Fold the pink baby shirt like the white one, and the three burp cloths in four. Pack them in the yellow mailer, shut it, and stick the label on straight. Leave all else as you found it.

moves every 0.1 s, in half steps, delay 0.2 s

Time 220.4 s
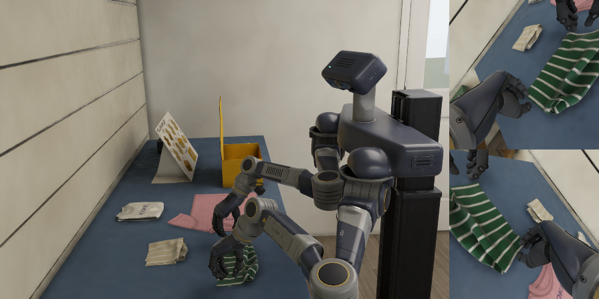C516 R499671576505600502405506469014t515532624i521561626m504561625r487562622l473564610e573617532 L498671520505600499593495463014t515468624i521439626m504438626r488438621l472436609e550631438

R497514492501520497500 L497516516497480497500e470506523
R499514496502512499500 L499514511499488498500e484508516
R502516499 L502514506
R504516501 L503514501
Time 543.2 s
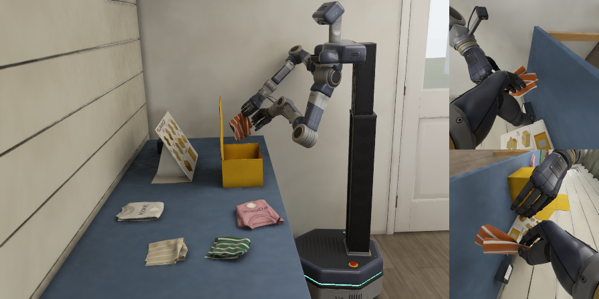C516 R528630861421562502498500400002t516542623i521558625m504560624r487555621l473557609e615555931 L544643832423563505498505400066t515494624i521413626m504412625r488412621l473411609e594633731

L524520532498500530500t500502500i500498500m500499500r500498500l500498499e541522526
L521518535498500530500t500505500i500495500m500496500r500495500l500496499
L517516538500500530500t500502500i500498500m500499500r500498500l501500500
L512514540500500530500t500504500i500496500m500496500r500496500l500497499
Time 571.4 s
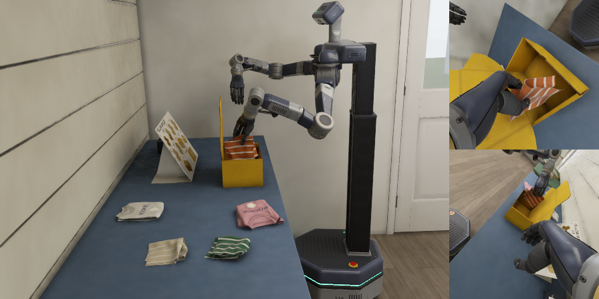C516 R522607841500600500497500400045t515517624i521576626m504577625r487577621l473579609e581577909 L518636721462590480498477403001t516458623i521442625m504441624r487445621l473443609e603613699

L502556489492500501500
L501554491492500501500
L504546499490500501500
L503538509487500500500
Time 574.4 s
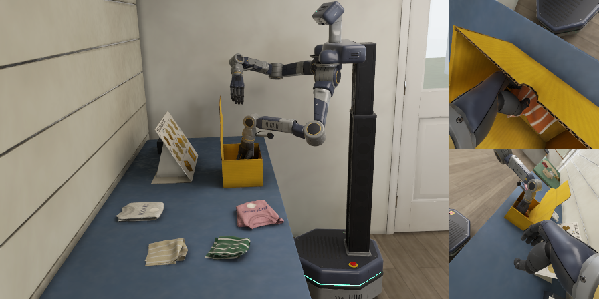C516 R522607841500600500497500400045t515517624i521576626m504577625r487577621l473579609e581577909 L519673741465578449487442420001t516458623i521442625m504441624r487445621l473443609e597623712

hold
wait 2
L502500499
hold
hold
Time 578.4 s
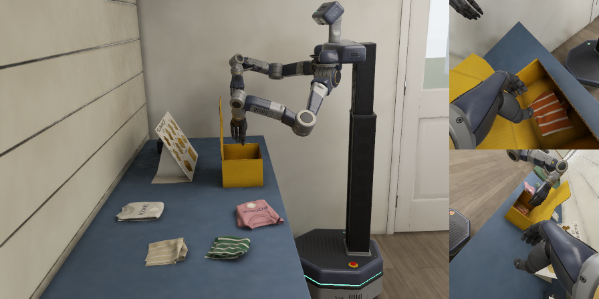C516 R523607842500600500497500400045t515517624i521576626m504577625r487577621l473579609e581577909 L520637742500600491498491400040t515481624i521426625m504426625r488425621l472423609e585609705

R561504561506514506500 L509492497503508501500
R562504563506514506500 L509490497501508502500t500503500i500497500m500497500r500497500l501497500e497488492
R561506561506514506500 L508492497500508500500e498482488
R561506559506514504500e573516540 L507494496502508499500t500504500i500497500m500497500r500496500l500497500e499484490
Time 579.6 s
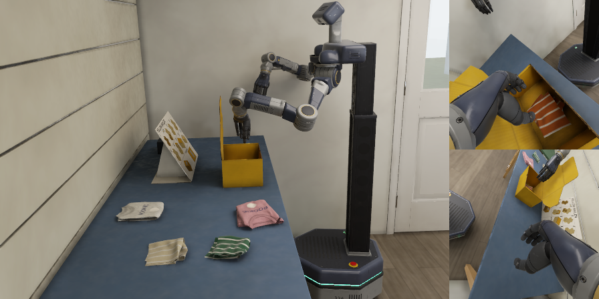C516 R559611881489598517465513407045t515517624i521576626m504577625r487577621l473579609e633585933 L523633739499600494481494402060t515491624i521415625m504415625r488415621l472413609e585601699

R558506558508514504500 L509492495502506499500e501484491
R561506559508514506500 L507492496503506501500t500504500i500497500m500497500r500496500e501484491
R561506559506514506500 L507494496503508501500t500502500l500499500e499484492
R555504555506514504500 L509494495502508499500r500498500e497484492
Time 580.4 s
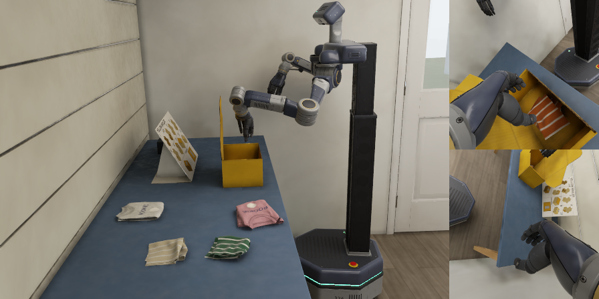C516 R580613902486595528449517416045t515517624i521576626m504577625r487577621l473579609e665592925 L526631738499600497472497404069t515495624i521411625m504411625r488410621l472410609e586596696

hold
hold
B500502500
B501506501
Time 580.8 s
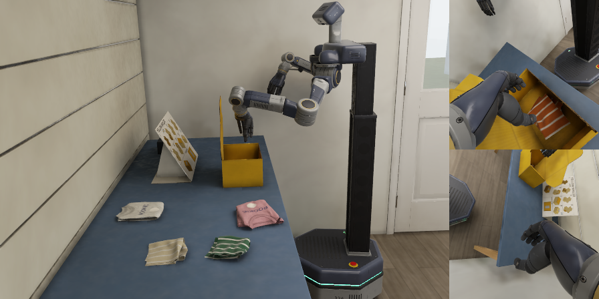C516 R579613902487595528449518416045t515517624i521576626m504577625r487577621l473579609e664591925 L525631738499600497472497404069t515495624i521411625m504411625r488410621l472410609e586596696

B501513502
B502521502
B503529503
B503536504
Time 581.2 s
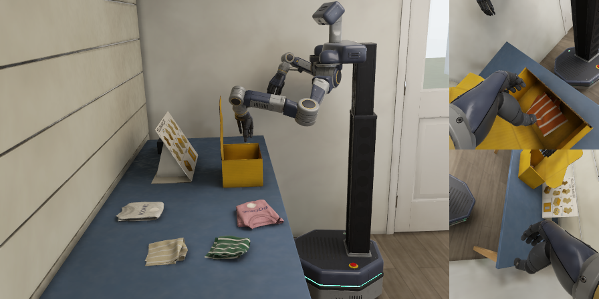C516 R578614897486595528449517416045t515517624i521576626m504577625r487577621l473579609e663591920 L525630733499600497472497404069t515495624i521411625m504411625r488410621l472410609e585596690

B503542505
B504547506
B505551506
B505556506
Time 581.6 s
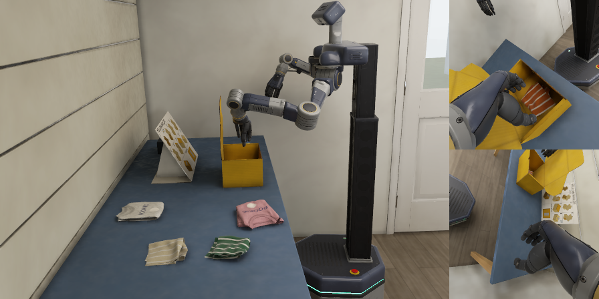C516 R572613878486595528451518415045t515517624i521576626m504577625r487577621l473579609e657591903 L522631713499600497474497403069t515495624i521411625m504411625r488410621l472410609e583596672

B505560507
B506564508
B506566508
B506568508
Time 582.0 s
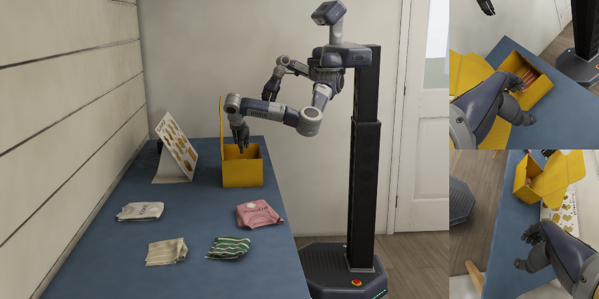C516 R565613851485595527452517414045t515517624i521576626m504577625r487577621l473579609e649591878 L517631685499600497476497403069t515495624i521411625m504411625r488410621l472410609e579596645

B506569508
B506569508
B506568508
B506567508
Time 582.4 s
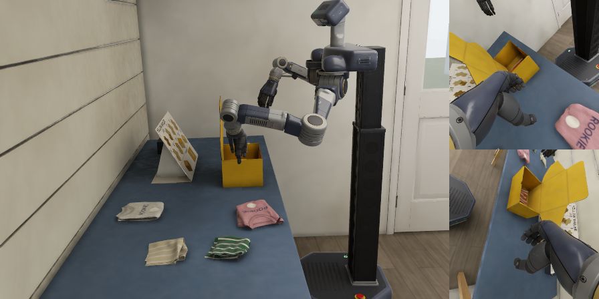C516 R557613819485595527455518413045t515517624i521576626m504577625r487577621l473579609e640591848 L513631652499600497478497402069t515495624i521411625m504411625r488410621l472410609e576596614

R503500501 B505565508
B505562508
B505558507
B505554506
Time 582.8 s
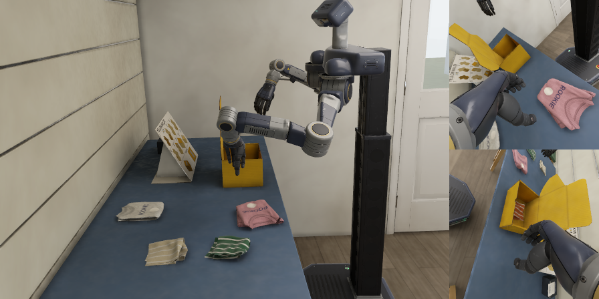C516 R550613788484595527457518412045t515517624i521576626m504577625r487577621l473579609e633591820 L511631621500600497481497402069t515495624i521411625m504411625r488410621l472410609e575596584

B504549505
B504543505
B503537505
B503530504
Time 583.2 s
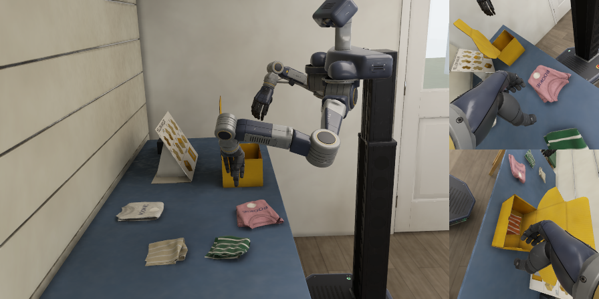C516 R545613765484595527458518411045t515517624i521576626m504577625r487577621l473579609e627591798 L509631597500600497482497402069t515495624i521411625m504411625r488410621l472410609e573596562

B502524503
B502517502
B501510501
L503498503
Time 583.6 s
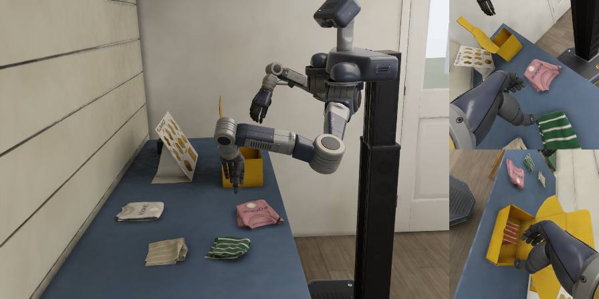C516 R543613753483595527459518411045t515517624i521576626m504577625r487577621l473579609e625591787 L508631585500600497483497401069t515495624i521411625m504411625r488410621l472410609e573596550

hold
hold
hold
hold
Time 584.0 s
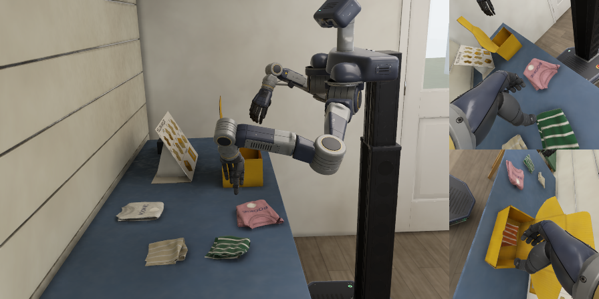C516 R543613753483595526459518410045t515517624i521576626m504577625r487577621l473579609e625591786 L508631584500600497483497401069t515495624i521411625m504411625r488410621l472410609e573596549

hold
hold
hold
hold
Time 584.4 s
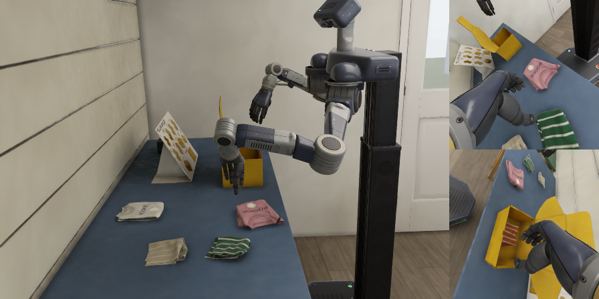C516 R543613753483595526459518410045t515517624i521576626m504577625r487577621l473579609e624591786 L508631584500600497483497401069t515495624i521411625m504411625r488410621l472410609e573596549

L499528498498502501500t500493500i500506500m500507500r500507500l500504500
L496558493496506501500t500489500m500511500r500511500l500504500
L496570493496508501500t500495500i500506500m500505500r500505500l500503500
L494570494496508501500t500496500i500505500m500505500r500505500l500499499
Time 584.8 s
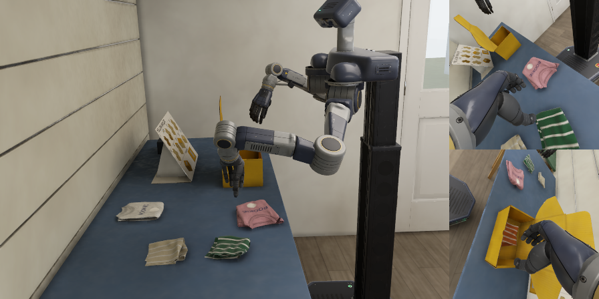C516 R543613753483595526459518410045t515517624i521576626m504577625r487577621l473579609e625591786 L508637584499600496481496402059t515490625i521416625m504417625r488416622l473415610e573598550

L496570493496506501500t501500500i500501500m500501500l499501498
L496568493496506501500t500495500i500502500m500502500l499502498
L496568493496508501500t500499500l499500498
L496568493496508501500t500495500i500504500m500502500l500500499
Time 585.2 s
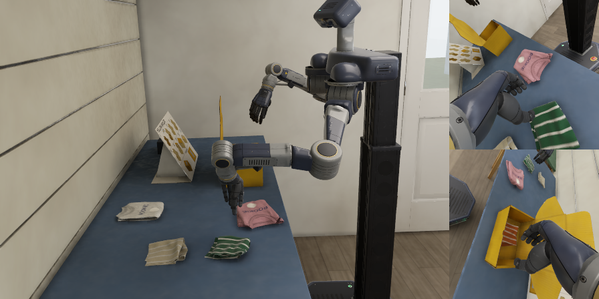C516 R543613753483595526459518410045t515517624i521576626m504577625r487577621l473579609e625591786 L506651582499600493477493403052t515487625i521419625m504421625r488420622l473418611e572601552

L494568494496506501500t499500500i500502500m500501500
L496566493496506501500t500495499i500502500m500501500l500501500
L498558494t500501500i500500501
L501548497i500499500
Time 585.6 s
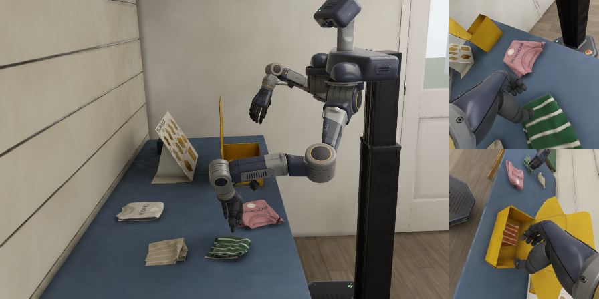C516 R543613753483595526459518410045t515517624i521576626m504577625r487577621l473579609e625591786 L505668580498600491471490405046t515483624i521422625m504422625r488421622l473419609e569605557

L502530499m500499500
L503516501
L501508502
L500506500t500498500i500503500m500502500r500502500l500502500
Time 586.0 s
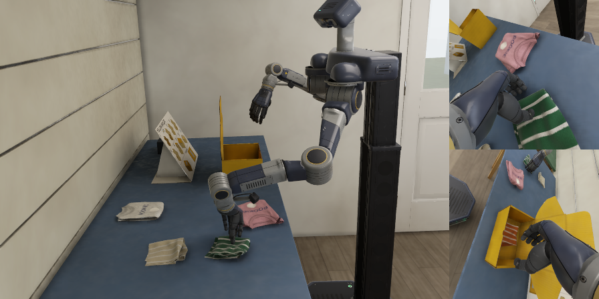C516 R543613753483595526459518410045t515517624i521576626m504577625r487577621l473579609e625591786 L504676580498600490471490405048t515484624i521421625m504422625r488421622l472419609e568607559

L501504497t500495499i500502500m500501500r500506500l500506500
L501500496t500497500i500503500m500503500r500503500l500504500
L501498496498500501500t500497500i500501500m500501500r500505500l500504500
L501498496t500494500i500503500m500502500l500503500
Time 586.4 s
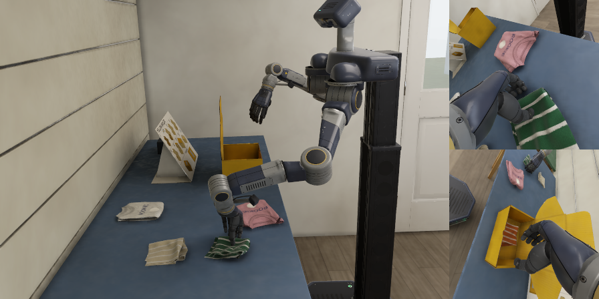C516 R543613753483595526459518410045t515517624i521576626m504577625r487577621l473579609e625591786 L504677580498600490471490405043t515481624i521423625m504423625r488425622l472424609e568608559

L501498496497500503500t500501500i500501500r500503500
L501498496t500497500i500503500m500502500r500503500l500503500
L501500496498500501500i500503500m500503500r500502500
L501500496t500496500i500504500m500505500r500503500l500503500
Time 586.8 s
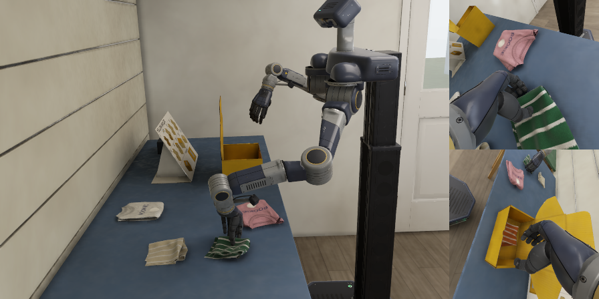C516 R543613753483595526459518410045t515517624i521576626m504577625r487577621l473579609e625591786 L504677579496599489471488405039t515479624i521426625m504425625r488429622l472427609e568607559

L501498496496500501500t500496500i500504500
L501498496t500496500i500504500m500505500r500504500l500504500
L501498496496500501500t500496500i500504500m500505500
L501500496496500501500t499500500i500502500m500502500r500503500l500503500
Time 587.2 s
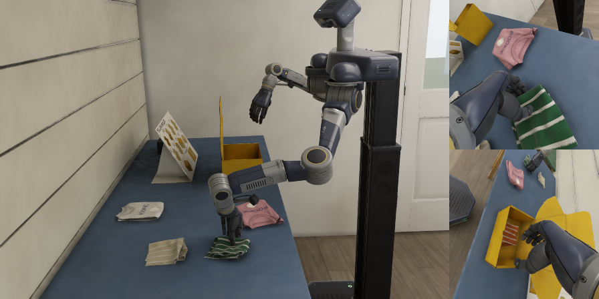C516 R543613753483595526459518410045t515517624i521576626m504577625r487577621l473579609e625591786 L503677578496599487471486405029t515474624i521431625m504430625r488432622l472430609e568607558

Lt500495499i500502500r500503500l500503500
Lt501490498i500505499m500501500r500503500l500503500
Lt501487497i500506499m500503499
Li500505499r500502500l500502500
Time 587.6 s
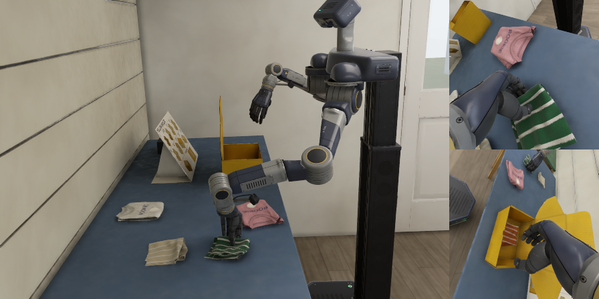C516 R543613753483595526459518410045t515517624i521576626m504577625r487577621l473579609e625591786 L503677577495599485471484406020t515469624i521434625m504433625r488436622l472434609e568607558

Lt500494498i500504499m500503499r500503500l500502500
Lt500499500i500501500l500502500
Lt500503501m500501500l500502500
Lt500504502i500499501m500500501r500501500
Lt500504502r500501500l500502500
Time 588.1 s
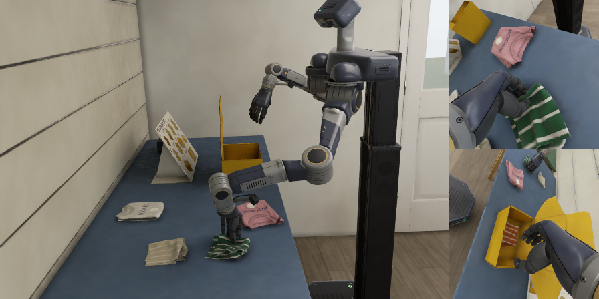C516 R543613753483595526459518410045t515517624i521576626m504577625r487577621l473579609e625591786 L503677577495599485471484406008t516461622i521438624m504436624r488439622l472437609e568607558

Lt499503501r500502500
Lm500501500r500502500l501502500
L502498499r500502500
L502498499498500501500t500501500r500501500
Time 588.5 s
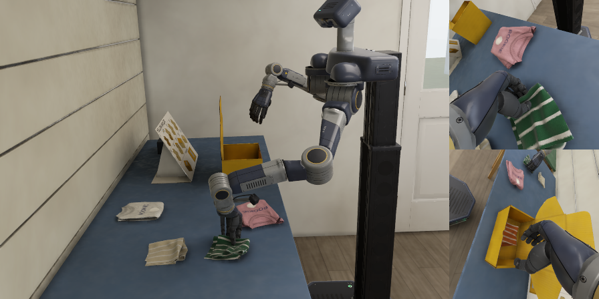C516 R543613753483595526459518410045t515517624i521576626m504577625r487577621l473579609e625591786 L503677577495599485471484406013t515466624i521437625m504437625r488441622l472439609e568607558

L501498497496500501500t500502501i500501500r500497500l500497500
L501500496494500502500t500499500r499500500l499500500
L501500496494500502500t501494499i500503499m500501500r500501500l500501500
L501498496492500503500t501488496i500506498m500503499
L501498496492500503500
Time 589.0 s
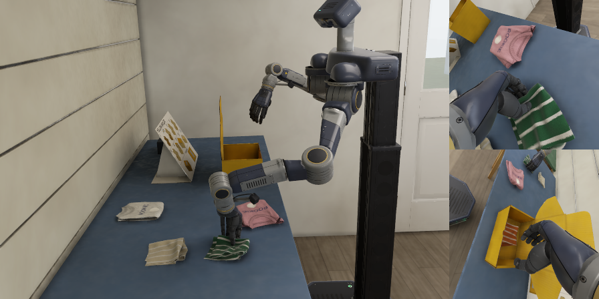C516 R543613753483595526459518410045t515517624i521576626m504577625r487577621l473579609e625591786 L503677576494598482471481406013t515466624i521438625m504437625r487440622l472439609e569607558

L501500497492500503500r500501500l500501500
L502500499491500503500
L503498501492500503500t500496499m500501500
L502498499494500502500
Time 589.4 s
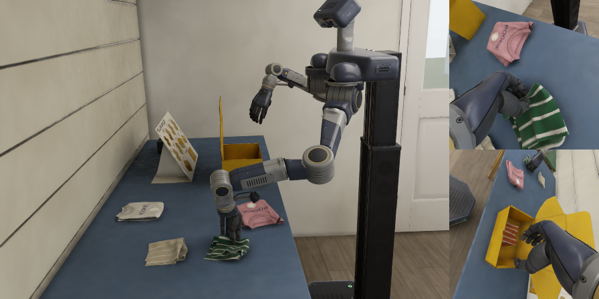C516 R543613753483595526459518410045t515517624i521576626m504577625r487577621l473579609e625591786 L503677575492597476472475407003t516458621i521441624m504439624r488442622l473441609e570606557

L502500499i500503499
Li500504499m500502500r500501500
L503496501
L502490499t500496499l500501500
